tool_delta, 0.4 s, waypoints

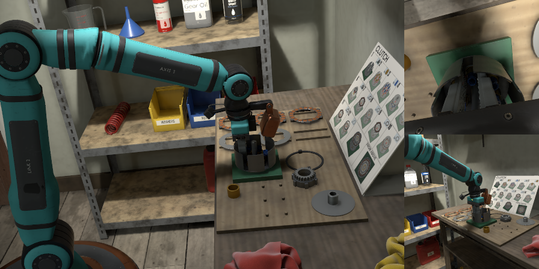R 23 726 1184, 0 100 0, 3 0 100, 18. Camera 793, -6 48 88, 99 13 0

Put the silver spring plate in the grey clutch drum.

R499499478
